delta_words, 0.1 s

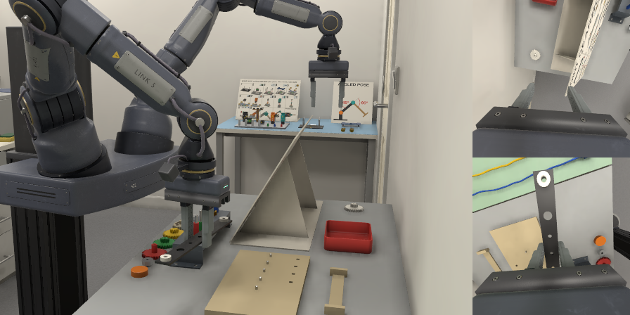R -69 356 958, 0 100 0, -91 0 41, 27. L 263 171 1581, 0 100 0, -99 0 13, 67. Base. Camera 1257, 0 21 98, 100 -1 0

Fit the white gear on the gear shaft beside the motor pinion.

R right 1 away 1 tipaway 0 close 27 L away 1 B535524464
